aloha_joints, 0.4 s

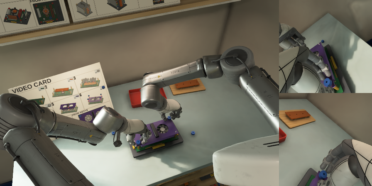R joints 94 26 -102 77 -94 96 -28, 604 -84 907, 0 0 -100, 10 -100 0, 23, tips 15 31 134, 25 71 135, 7 71 135, -11 44 71. L joints 101 54 -134 113 2 8 76, 526 97 905, 1 0 -100, -10 100 0, 23, tips 15 -31 134, 26 -70 135, 7 -71 135, -11 -43 71. Torso joints 730. Base. Camera 33 224 1734, 67 -19 -72, -31 -95 -3
[1.758, 0.947, -2.339, 1.978, 0.032, 0.137, 1.327, 0.23, 0.015, -0.031, 0.134, 0.026, -0.070, 0.135, 0.007, -0.071, 0.135, -0.011, -0.043, 0.071, 1.640, 0.462, -1.780, 1.340, -1.649, 1.682, -0.491, 0.23, 0.015, 0.031, 0.134, 0.025, 0.071, 0.135, 0.007, 0.071, 0.135, -0.011, 0.044, 0.071, 0.730, 0.000, 0.000, 0.000]

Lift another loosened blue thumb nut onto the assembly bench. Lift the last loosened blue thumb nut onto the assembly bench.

[1.706, 0.766, -2.222, 1.548, -0.342, 0.945, 0.994, 0.14, 0.016, -0.036, 0.134, 0.026, -0.066, 0.135, 0.007, -0.067, 0.135, -0.011, -0.043, 0.071, 1.541, 0.406, -1.745, 0.952, -1.244, 1.830, 0.054, 0.15, 0.016, 0.035, 0.134, 0.026, 0.066, 0.135, 0.007, 0.067, 0.135, -0.011, 0.044, 0.070, 0.730, 0.000, 0.000, 0.000]
